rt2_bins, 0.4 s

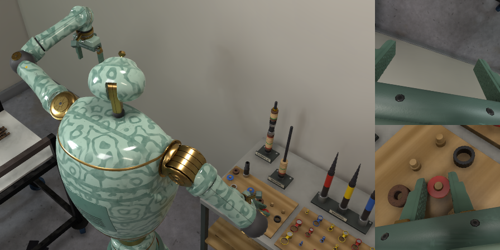R 386 -402 29, 54 -53 -65, -70 -72 1, 31. L 372 459 478, 0 0 -100, 0 100 0, 110. Base. Camera -656 -718 1536, 60 40 -69, 55 -84 -1

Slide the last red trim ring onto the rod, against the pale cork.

0 134 128 165 128 128 128 206 128 128 128 128 128 128 0 128 128 128
